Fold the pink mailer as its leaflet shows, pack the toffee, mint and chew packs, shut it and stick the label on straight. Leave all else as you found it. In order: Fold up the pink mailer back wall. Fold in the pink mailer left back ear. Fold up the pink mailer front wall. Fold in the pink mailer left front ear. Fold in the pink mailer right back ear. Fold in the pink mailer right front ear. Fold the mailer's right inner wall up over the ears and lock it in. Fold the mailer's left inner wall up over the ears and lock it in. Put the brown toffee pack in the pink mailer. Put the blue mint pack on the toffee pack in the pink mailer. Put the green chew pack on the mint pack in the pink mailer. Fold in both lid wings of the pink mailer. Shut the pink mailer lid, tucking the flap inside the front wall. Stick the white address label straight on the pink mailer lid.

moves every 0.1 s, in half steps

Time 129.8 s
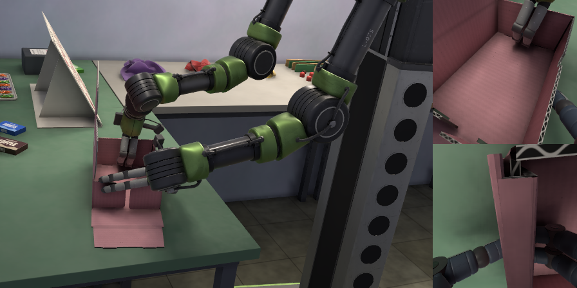C523 R457661586485599497519500402010t500497626i512524629m488524629e536589621 L474650542449554567581504559126t500558646i512393625m488397628e565591524

hold
hold
Rt500509495i500492498m500493498 Lt500510500
Ri500492498m500493498 Lt500511499
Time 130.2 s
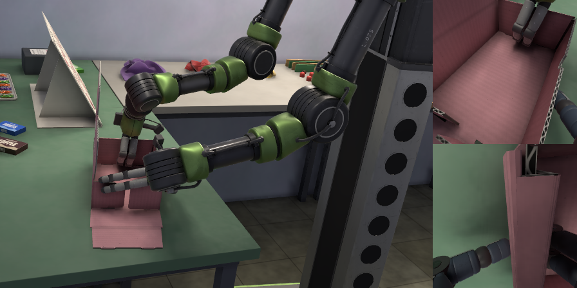C523 R457661586485599497519500402006t500499626i512522628m488522629e536589621 L474650542449554567581504559126t500560646i512393625m488397628e565591524

Rt500509496m500493498 Lt500512498
Ri500492498m500493498 Lt500504499
R499500498t500509495i500492497 Lt500499500
R497502499t500510494m500492497
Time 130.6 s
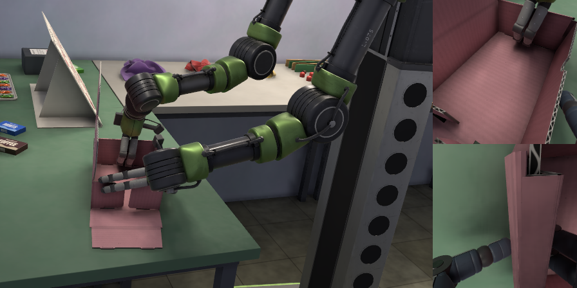C523 R457661586485599497519500402004t500500627i512521629m488521629e536589621 L474650542449554567581504559126t500569645i512393625m488397628e565591524

R498504501i500491496
R499504503
R499504503
hold
hold
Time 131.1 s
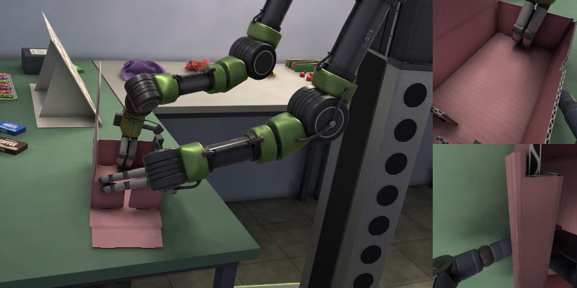C523 R456662586485599497519500402004t500501627i512522629m488521629e536589621 L474650542449554567581504559126t500568645i512393625m488397628e565591524

Lt500498500
Lt500494500
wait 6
Rt500508495i500490496m500491497
hold
hold
Rt500504497i500495498m500495498
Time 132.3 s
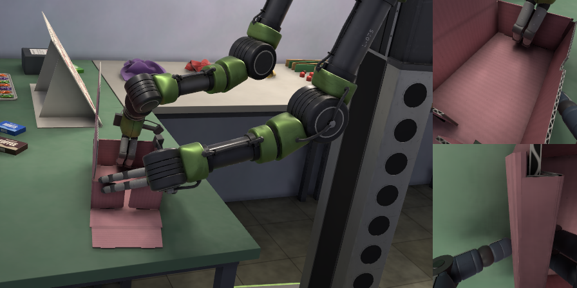C523 R456662586485599497519500402004t500501627i512522629m488522630e536589621 L474650542449554567581504559126t500562645i512393625m488397628e565591524

Rt500500499i500499500m500499500
Rt500499500i500501500m500501500
Rt500497500i500502500m500503500
Rt500496500i500503500m500504500
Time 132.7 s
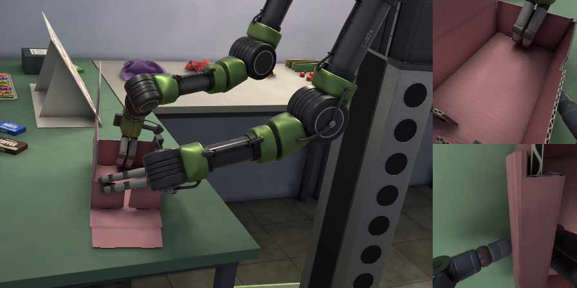C523 R456662586485599497519500402009t500498627i512524630m488524630e536589621 L474650542449554567581504559126t500562645i512393625m488397628e565591524

Rt500489501i500506500m500506500
Rt500484502i500506501
Rt500486502m500502501
Rt500491501i500499501m500498501
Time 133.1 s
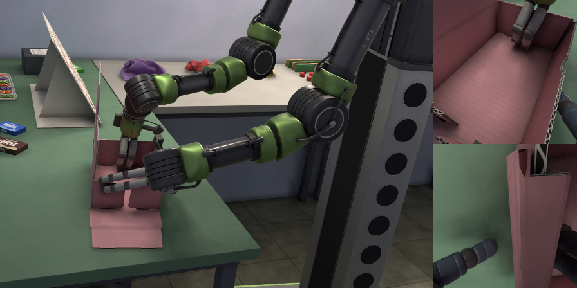C523 R456662586485599497519500402028t500484629i512529630m488529630e536589621 L474650542449554567581504559126t500562645i512393625m488397628e565591524

R501498497i500496500m500495500
R503496496i500494500m500494500
R502494495i500493500m500493500
Ri500493500m500494500
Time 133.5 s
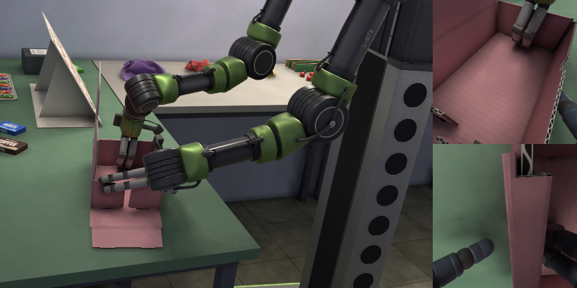C523 R456662586485599497519500402026t500480629i512524631m488523631e536589621 L474650542449554567581504559126t500562645i512393625m488397628e565591524

hold
R502498499m500497500
Ri500498500m500497500
Ri500498500
Rm500498499
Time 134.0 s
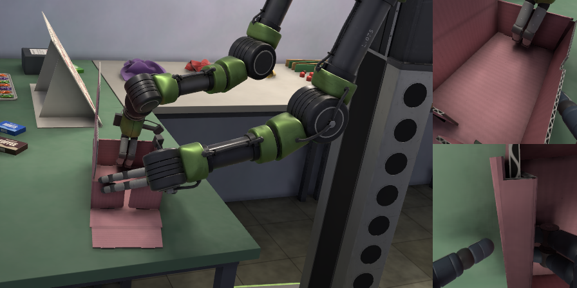C523 R456661585485599497519500402022t500480629i512520631m488519631e536589621 L474650542449554567581504559126t500562645i512393625m488397628e565591524

Rt500496500i500502499m500502499
R502498499i500503499m500503499
R503496496i500503499m500504499
R502494492i500502500
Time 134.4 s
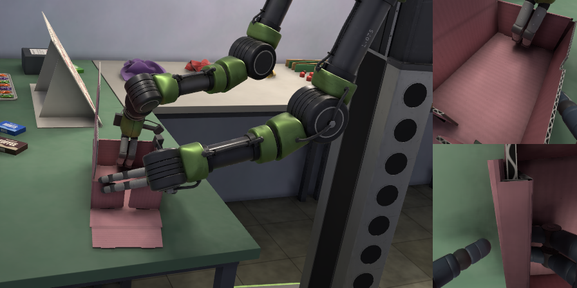C523 R457661585485599497519500402028t500477629i512522630m488522630e536589621 L474650542449554567581504559126t500562645i512393625m488397628e565591524

R502494490t500499500m500501500
hold
hold
hold
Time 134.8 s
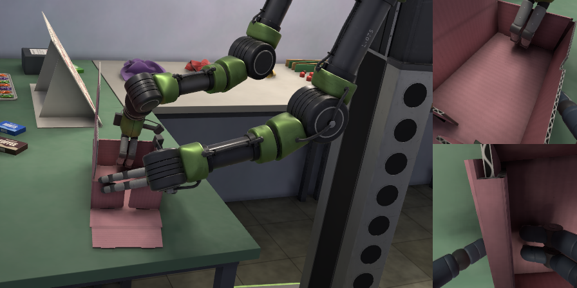C523 R457660584485599497519500402030t500476629i512523630m488523630e536588620 L474650542449554567581504559126t500562645i512393625m488397628e565591524

hold
R502482499t500492500i500508500m500508500
R501464497
R500440496501502497500t500494500
R499426498501502493500
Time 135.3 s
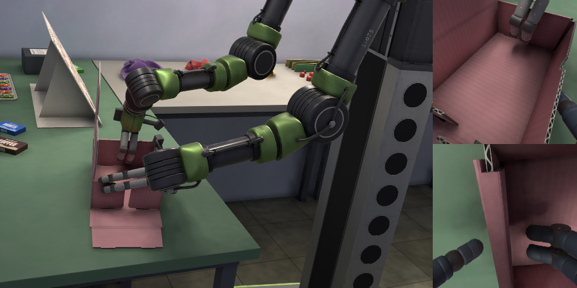C523 R457656583485599497519500402044t500469629i512530630m488530630e536588620 L474650542449554567581504559126t500562645i512393625m488397628e565591524

R498418505502500492500
R496422518500500491500
R494442535487498489500
R492470545474498485500
